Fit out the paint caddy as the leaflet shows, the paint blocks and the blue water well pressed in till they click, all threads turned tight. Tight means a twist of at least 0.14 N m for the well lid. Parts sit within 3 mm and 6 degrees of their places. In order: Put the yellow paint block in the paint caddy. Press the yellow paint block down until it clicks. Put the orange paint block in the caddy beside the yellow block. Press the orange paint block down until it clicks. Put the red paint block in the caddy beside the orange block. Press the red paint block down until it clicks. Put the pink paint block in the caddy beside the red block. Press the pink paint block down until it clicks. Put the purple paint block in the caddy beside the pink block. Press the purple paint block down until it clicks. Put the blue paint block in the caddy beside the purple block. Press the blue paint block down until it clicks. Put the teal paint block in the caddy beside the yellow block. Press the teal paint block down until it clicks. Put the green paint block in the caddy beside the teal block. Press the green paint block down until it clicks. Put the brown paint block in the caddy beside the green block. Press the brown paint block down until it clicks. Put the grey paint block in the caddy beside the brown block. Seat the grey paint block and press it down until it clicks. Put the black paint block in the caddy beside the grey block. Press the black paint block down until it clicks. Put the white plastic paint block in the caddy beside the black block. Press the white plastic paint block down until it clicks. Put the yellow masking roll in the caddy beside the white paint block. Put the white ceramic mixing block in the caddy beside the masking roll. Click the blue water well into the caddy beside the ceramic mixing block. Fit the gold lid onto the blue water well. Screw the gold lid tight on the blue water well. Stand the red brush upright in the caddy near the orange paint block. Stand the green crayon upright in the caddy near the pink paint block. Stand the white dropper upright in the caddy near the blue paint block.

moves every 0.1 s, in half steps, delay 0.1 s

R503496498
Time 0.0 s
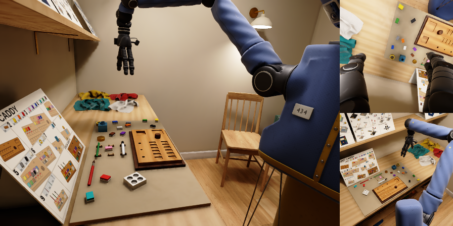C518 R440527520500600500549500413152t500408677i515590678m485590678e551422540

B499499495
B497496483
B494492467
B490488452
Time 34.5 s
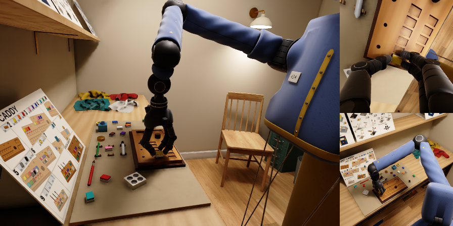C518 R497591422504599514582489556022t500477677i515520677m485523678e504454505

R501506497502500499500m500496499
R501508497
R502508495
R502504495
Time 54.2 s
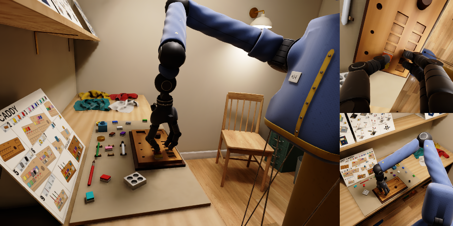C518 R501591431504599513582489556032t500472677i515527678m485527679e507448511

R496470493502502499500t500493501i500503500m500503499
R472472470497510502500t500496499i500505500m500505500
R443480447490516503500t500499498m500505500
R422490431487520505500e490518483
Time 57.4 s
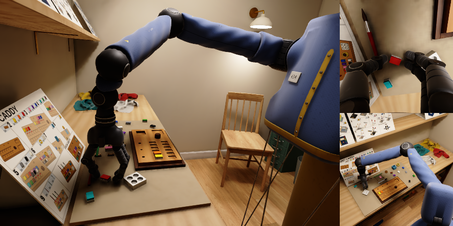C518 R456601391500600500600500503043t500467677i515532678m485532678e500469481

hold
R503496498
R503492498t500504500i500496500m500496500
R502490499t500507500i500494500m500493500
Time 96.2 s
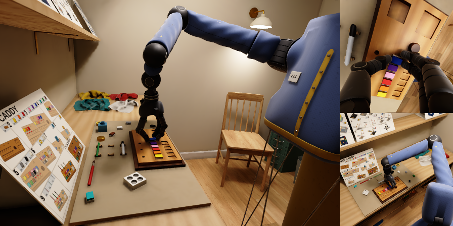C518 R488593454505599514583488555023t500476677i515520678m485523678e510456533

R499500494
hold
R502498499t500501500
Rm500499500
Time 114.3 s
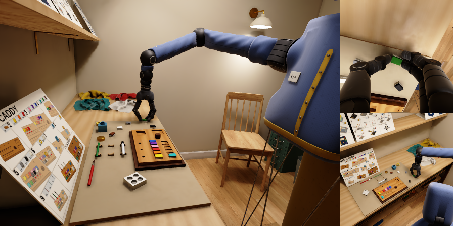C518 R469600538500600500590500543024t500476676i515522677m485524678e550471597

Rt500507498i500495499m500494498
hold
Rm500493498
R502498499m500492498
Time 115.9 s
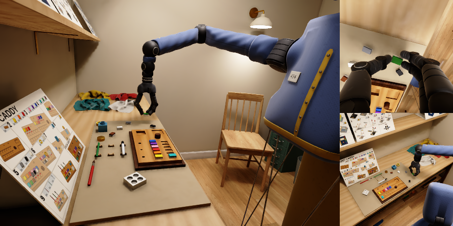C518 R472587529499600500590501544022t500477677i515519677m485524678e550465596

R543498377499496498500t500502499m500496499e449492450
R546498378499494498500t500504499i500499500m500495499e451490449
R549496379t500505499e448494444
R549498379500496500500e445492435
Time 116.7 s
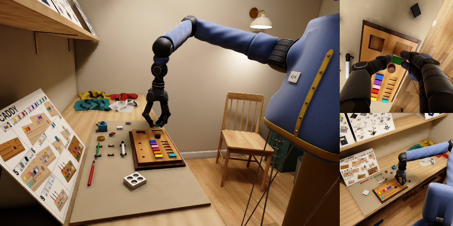C518 R491586478500600503586499551021t500477677i515519677m485524678e527459568

R548496377509494495500t500501500e437486375
R548496377507494496500t500503500m500496499e444492375
R545498381507494496500t500504499i500499500m500495499e450496374
R540506388507494496500
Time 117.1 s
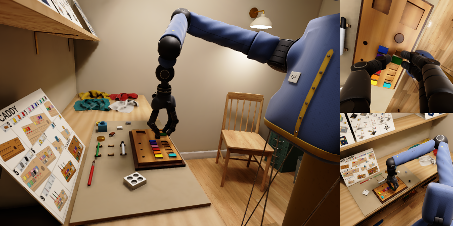C518 R501586452503600509584493554022t500477677i515519677m485524678e513455541

R538514403507496496500t500503499m500496499
R524522441503498498500t500502499i500501500m500497499e482498423
R510526474e495482455
R504516495t500501499e501486486
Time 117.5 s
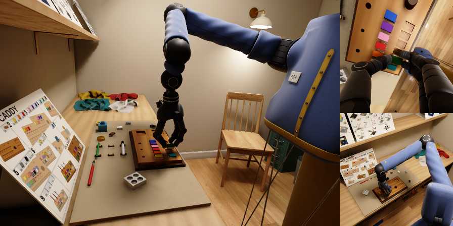C518 R508589433505599514582488556021t500477677i515519677m485524678e506455517

Rt500501500
Rt500502500m500496499
Rt500504499i500499500m500495499
hold
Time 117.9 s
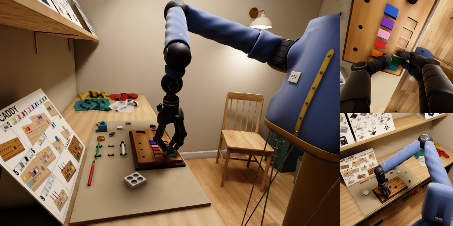C518 R508591432505599514582488556023t500476677i515520677m485523678e506453515

R503500496t500503499m500496499
R503504494502498499500m500497499
R503508494t500502500i500501501
R503508494t500501500
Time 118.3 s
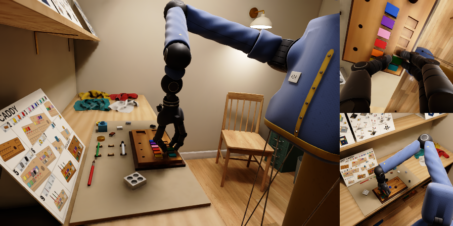C518 R508592432505599514581487557022t500477677i515519677m485524678e506454513

R502504495i500501500m500497499
R500500496
Ri500501500
Rm500498499
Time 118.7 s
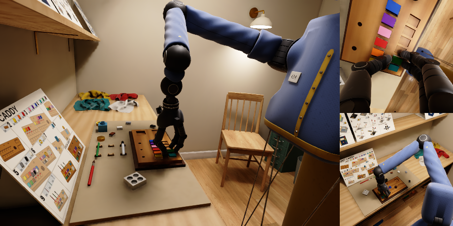C518 R508593431505599514581487557022t500477677i515520678m485524678e505454513

Rt500501500i500500501m500499500
Rt500499500i500501500m500501500
Rt500497500i500502500m500502500
Rt500495500i500503500m500503500
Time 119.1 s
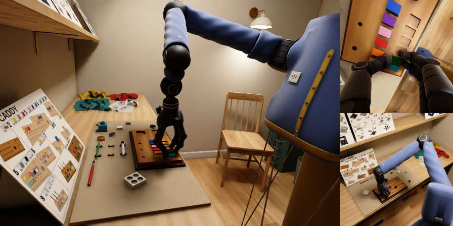C518 R508593431505599514581487557024t500477677i515521678m485526679e505454512

Ri500503500
hold
Rt500496501m500499500
R502496499m500499500
R503486498t500496501
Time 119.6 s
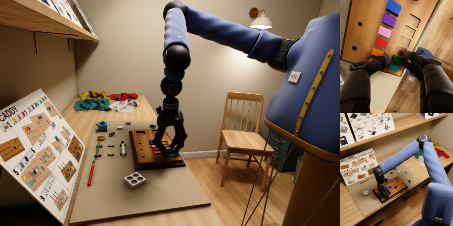C518 R508593431505599514581487557029t500474676i515524678m485527679e505454513

R504478500t500495501i500502500m500501500
R515476506
R527482512t500499500i500502500
R536492514t500501500m500500499
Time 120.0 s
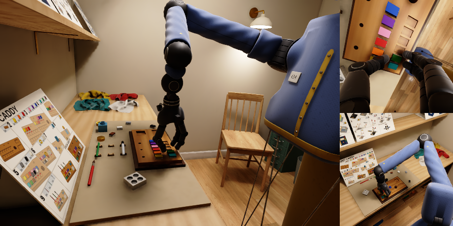C518 R509590432505599514581488557034t500470677i515525678m485528679e506452514

R534502515t500502499i500501500
R521510509m500499500
R508514502
R503518498
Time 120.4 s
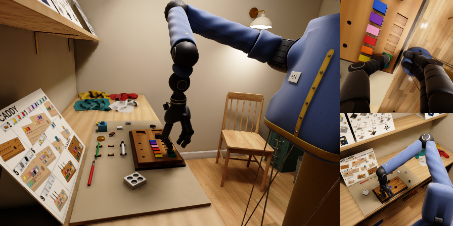C518 R515591435505599514581488557033t500472676i515527678m485527678e506453517

R504522500
hold
Rt500497502
Rt500497503
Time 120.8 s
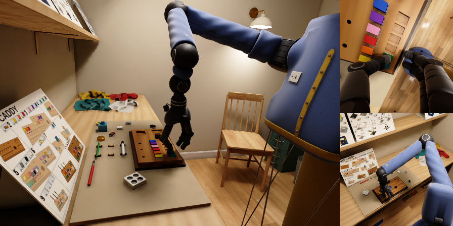C518 R514591434504599513582490557031t500474675i515527678m485527678e506454517

Rt500496503
R505514502
R506504503t500495504
R506490503e502490495
R504478503t500495503
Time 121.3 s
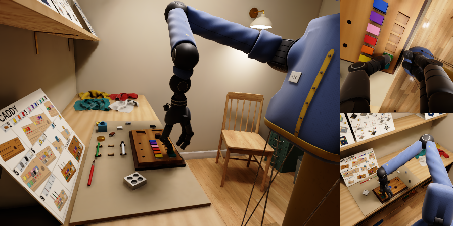C518 R515591434504599513582490557031t500473676i515527678m485527678e506454518

R493470504501496497500t500494501i500503500m500503500
R462472519497486499500t500496499i500505500m500505500
R429482537494474501500t500498498i500505500
R406492553489466501500t500500498e522498577
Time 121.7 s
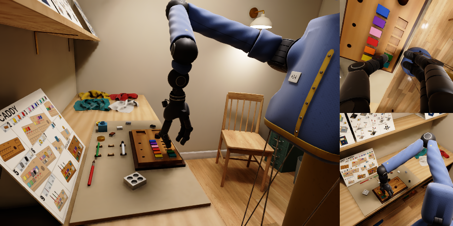C518 R511586437504599513579489560040t500466679i515529678m485529678e508450521

R393496558488462502500e524500580
R391498559488460502500e524504576
R390496557488458502500e522508563
R390496557490460503500
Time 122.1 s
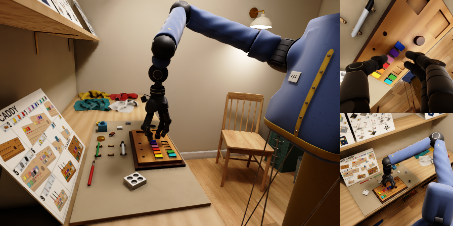C518 R489586448502600505560495580043t500466677i515532678m485532678e513449536

R390496557493460504500
R391498559497460502500e502536533
R388498558499458503500e496536518
R390498557499458503500e492528502
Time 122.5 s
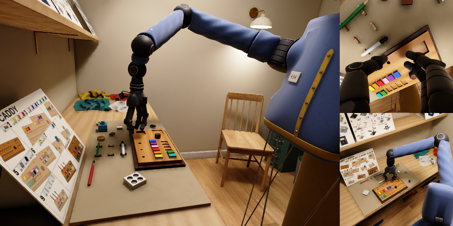C518 R465586461501600500533500594043t500466677i515532678m485532678e516452545

R391498554501460502500e488532495
R404504549501464502500e484534488
R417512544502468503500
R448522527502480503500
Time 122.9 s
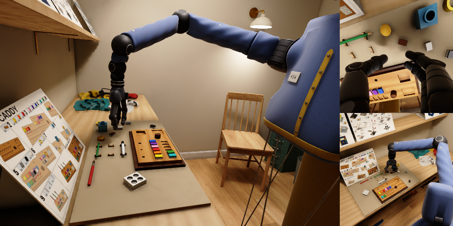C518 R440587474501600499502501600043t500466677i515532678m485532678e513458544

R480524509501492502500
R499518498
hold
hold
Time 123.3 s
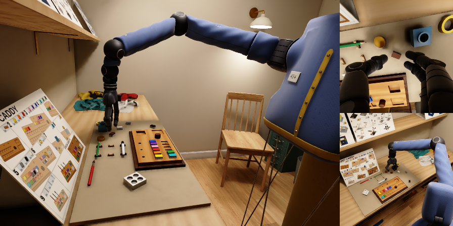C518 R435591477501600500495500600043t500466677i515532678m485532678e512461542

hold
hold
hold
R502504499
R502514499
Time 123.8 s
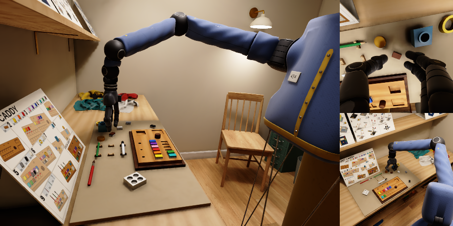C518 R435591477500600500495500600043t500466677i515532678m485532678e512461542

R501526497e493534499
R499532498501502502500e491552505
R502530499e492550507
R502518499e495526498
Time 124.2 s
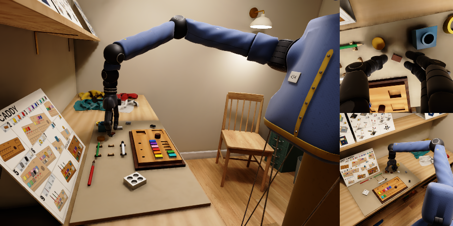C518 R435597477500600500496500600043t500466677i515532678m485532678e511466543

R503506498
hold
R503496496
Rt500504500i500495500m500495500
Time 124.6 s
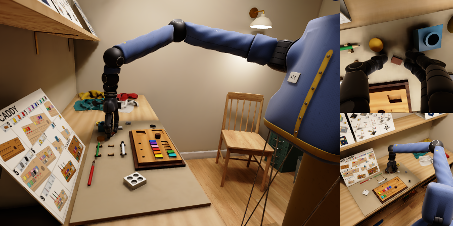C518 R435600477500600500496500600043t500466677i515532678m485532678e511469543

Rt500511500i500489500m500494500
R502496499t500507500i500495500m500494500
Rt500505500i500494500m500494500
Ri500498499m500497499
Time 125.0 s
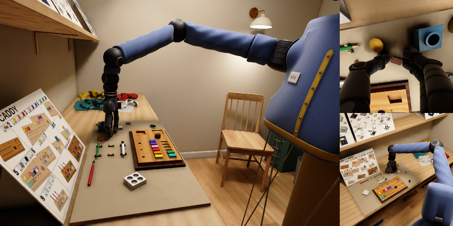C518 R435600477500600500496500600029t500474677i515525678m485527678e511469543

Rt500505499i500495499m500496499
Rt500502500i500499500m500498500
R502498499t500504498i500497499m500496499
Rt500506498i500496499m500493498
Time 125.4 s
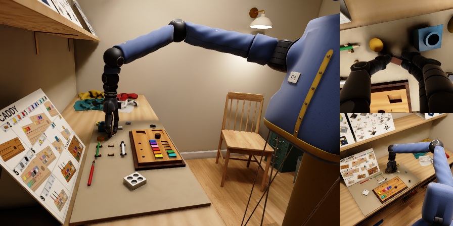C518 R435600477500600500496500600024t500476677i515521678m485524678e511469543

hold
hold
R503484498m500493498
R505466497t500504499m500494499
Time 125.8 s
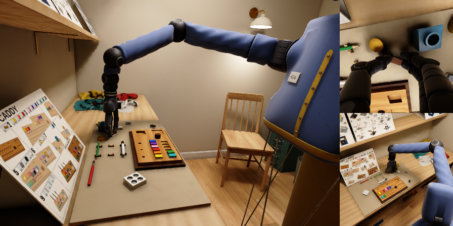C518 R435600477500600500496500600020t500478676i515518677m485523678e511469543

R517440490500506500500t500503499
R535428480500514500500i500501500
R566438466500526500500t500502499m500495498
R594466452499538498500t500501500i500502501
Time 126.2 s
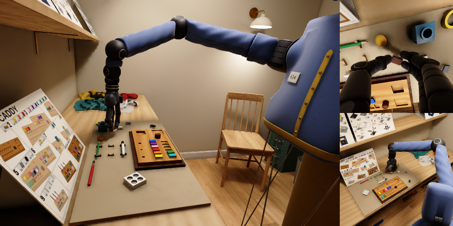C518 R438590475499600500501500600020t500478676i515518677m485524679e513464546

R609486441499544498500m500496499
R611496440502544499500t500503499m500495499e501504506
R613500439502546499500m500496499
R614498438503546498500i500499500e492502486
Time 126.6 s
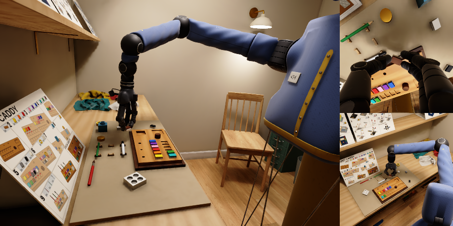C518 R459585464499600500530500595022t500476677i515519678m485523678e515463550

R613498439507544496500e486474455
R613498436510544497500e481460428
R612498435512546498500t500502500i500501500e480452415
R611500440514544497500e477468414
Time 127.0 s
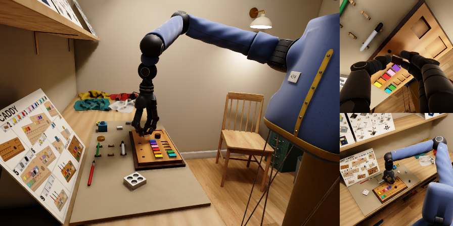C518 R482585451500600505560496580022t500477676i515519678m485523678e513458542

R600506446512540498500m500497499e477492421
R586516454510534497500e480494424
R552524471507522496500t500502499e487488441
R524526486503510498500i500501500e492496465
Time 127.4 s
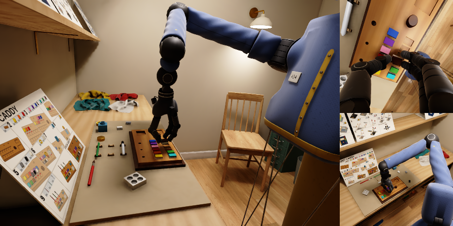C518 R503587441503599513580490559022t500476677i515520678m485523678e509452525

R506516494t500501499m500498499e495508491
R502504499e498506501
Rt500503499i500499500m500496499
Rt500506499i500497499m500495499
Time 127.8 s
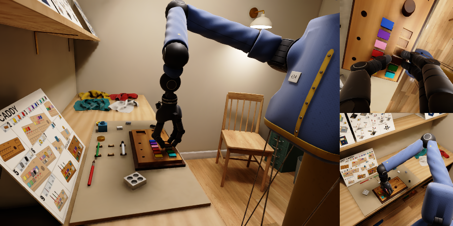C518 R506591439504599515583488555023t500476676i515521678m485523678e508451520

Rt500507498i500496499m500493498
hold
R503500498t500503499i500499500m500494499
R504504495t500502500i500501501m500495499
